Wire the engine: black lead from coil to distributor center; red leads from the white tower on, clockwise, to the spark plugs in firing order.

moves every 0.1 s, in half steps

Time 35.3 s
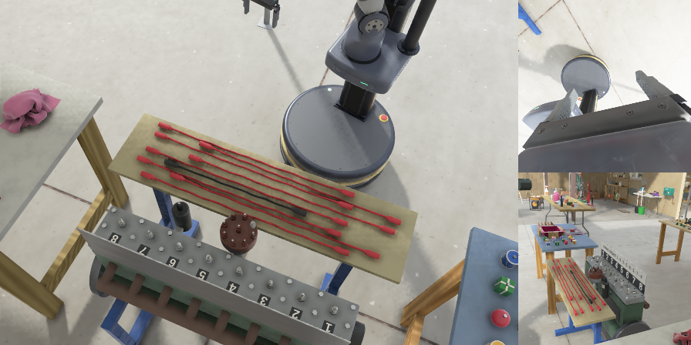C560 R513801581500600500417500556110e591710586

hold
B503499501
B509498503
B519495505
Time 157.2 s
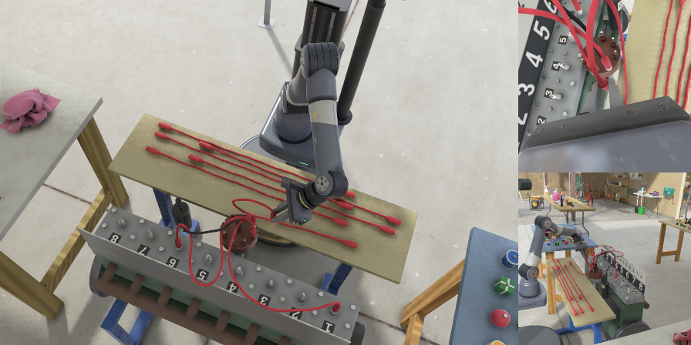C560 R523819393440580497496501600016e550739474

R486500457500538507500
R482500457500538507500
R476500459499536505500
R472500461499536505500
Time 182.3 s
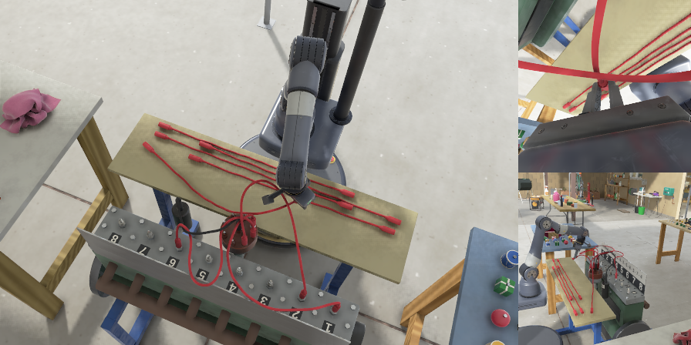C560 R542819409518597518429500570016e542738478

R461500504486466513500
R458498504485466511500
R458500504485468511500
R458500504485468511500
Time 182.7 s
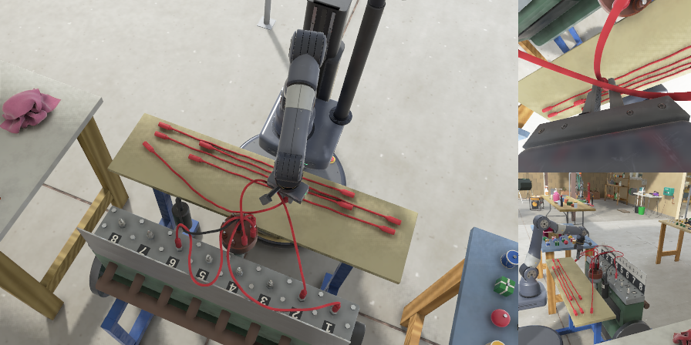C560 R534819409508599512415500553016e542736482

R461498504484468509500
R459498505483466507500
R459498505483466507500
R458498504482466506500
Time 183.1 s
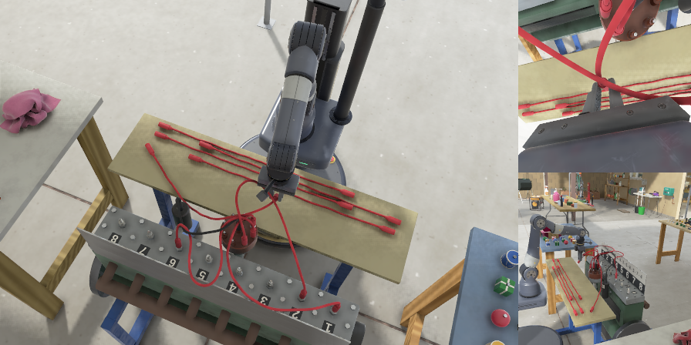C560 R524819410500600499404500527016e542735488

R460498503481466504500
R460500503481466504500
R460500503483468503500
R459498505482468501500
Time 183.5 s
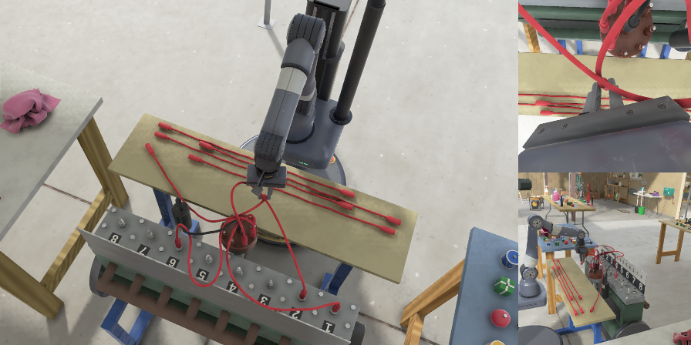C560 R515819410500599486400500502016e541733493

R459498505481466499500
R461498504481466499500
R460498503483466498500
R460498503482466497500
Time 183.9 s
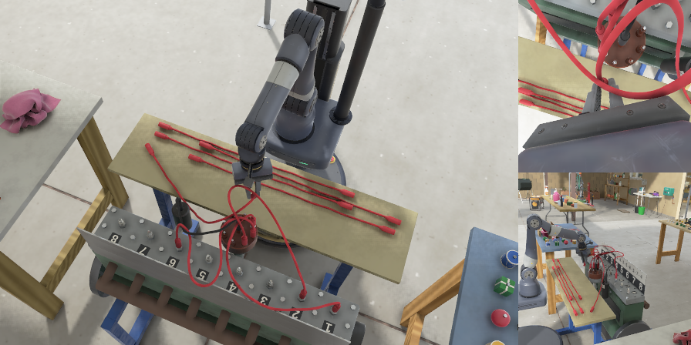C560 R507819411506596473403500477016e540733497

R460500503484466496500
R463500503483466494500
R465500504483466494500
R465502504484466493500
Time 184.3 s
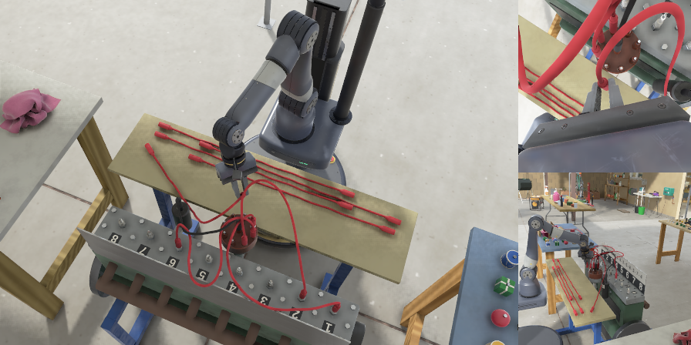C560 R499819412519592464412500453016e536734495

R468504498486466492500
R472508488485466490500
R477506469487466489500
R477504449488466491500
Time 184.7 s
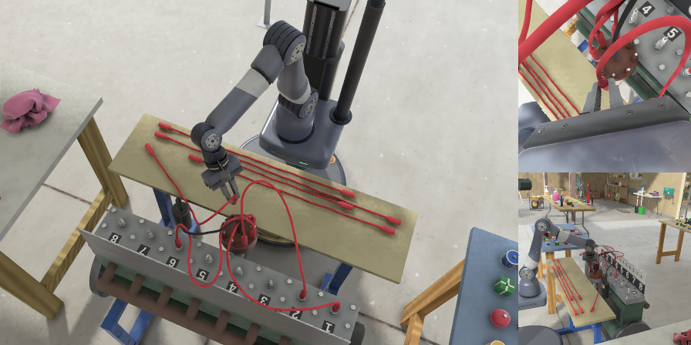C560 R493820407535586463426500432016e527737488

R478504434491464492500
R479502431489464490500
R480502433491464489500
R483502436492466491500
